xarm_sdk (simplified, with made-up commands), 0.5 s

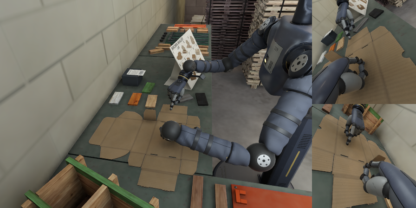R 527 -35 855, 10 15 -98, 51 84 18, 0, tips 33 78 95, 29 110 122, 6 40 64, -10 38 59, -22 37 55. L 519 235 826, 1 -7 -100, -18 98 -7, 0, tips 32 -78 94, 29 -110 121, 5 -40 64, -10 -38 59, -22 -38 54. Base. Camera 454 913 1528, 16 -80 -58, -99 -17 -4
right.set_servo_cartesian([527.1, -34.8, 855.5, 169.4, 0.5, 148.7])
right.set_gripper_position(0)
right.move_thumb(32.7, 78.1, 94.7)
right.move_index(28.7, 109.7, 121.5)
right.move_middle(5.8, 40.3, 64.1)
right.move_ring(-9.6, 37.8, 58.7)
right.move_little(-22.2, 37.3, 54.7)
left.set_servo_cartesian([518.6, 235.2, 825.5, -175.8, 0.0, -169.7])
left.set_gripper_position(0)
left.move_thumb(32.4, -77.6, 94.0)
left.move_index(29.0, -110.2, 121.4)
left.move_middle(5.4, -40.0, 64.0)
left.move_ring(-9.5, -37.9, 58.6)
left.move_little(-21.9, -37.6, 54.3)
base.move(0.0, 0.0, 0.0)

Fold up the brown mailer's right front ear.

right.set_servo_cartesian([425.2, -54.9, 840.4, 173.7, 0.1, 154.9])
right.move_thumb(33.3, 78.5, 94.6)
right.move_index(28.8, 109.6, 121.6)
right.move_middle(5.7, 40.3, 64.0)
right.move_ring(-9.4, 37.3, 59.1)
right.move_little(-21.9, 37.1, 55.4)
left.set_servo_cartesian([517.8, 236.1, 816.6, -178.0, 0.0, -169.7])
left.move_thumb(32.3, -77.6, 93.9)
left.move_index(28.1, -102.9, 123.5)
left.move_middle(5.4, -40.0, 63.9)
left.move_ring(-9.4, -37.4, 59.1)
left.move_little(-21.8, -37.6, 54.2)
